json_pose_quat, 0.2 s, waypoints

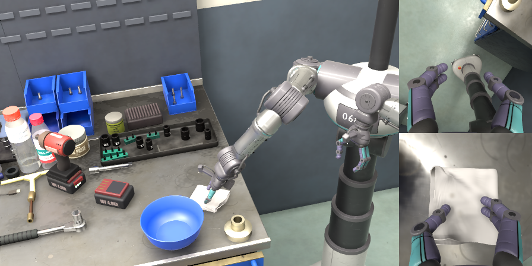R 340 -335 21, 5 -44 -89, -96 -26 8, 38, tips 0 -25 96, 8 24 97, -8 24 97. L 260 30 232, 22 -13 -97, -35 -94 5, 45, tips 0 29 96, 8 -27 97, -8 -28 97. Camera 1176 256 985, -66 -48 -58, -55 83 -7
{"right": {"position": [0.340, -0.335, 0.021], "rotation": [0.168, 0.779, -0.583, 0.156], "gripper": 0.038, "thumb": [0.000, -0.025, 0.096], "index": [0.008, 0.024, 0.097], "middle": [-0.008, 0.024, 0.097]}, "left": {"position": [0.260, 0.030, 0.232], "rotation": [0.046, 0.976, -0.173, 0.123], "gripper": 0.045, "thumb": [0.000, 0.029, 0.096], "index": [0.008, -0.027, 0.097], "middle": [-0.008, -0.028, 0.097]}}

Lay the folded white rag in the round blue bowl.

{"right": {"position": [0.340, -0.335, 0.013], "rotation": [0.172, 0.778, -0.584, 0.153], "gripper": 0.028, "thumb": [0.000, -0.018, 0.095], "index": [0.008, 0.018, 0.096], "middle": [-0.008, 0.019, 0.097]}, "left": {"middle": [-0.008, -0.029, 0.097]}}
